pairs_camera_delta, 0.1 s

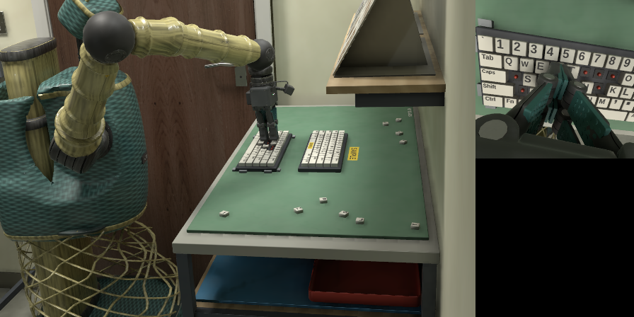R 89 -68 1863, 13 94 31, -35 33 -87, 0. Base. Camera 600, -7 -94 -33

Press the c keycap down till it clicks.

position x=+1 y=+17 z=+6 rotation rx=-0.2 ry=+0.0 rz=+0.0 | base forward=+0 left=+0 turn_left=+0.0
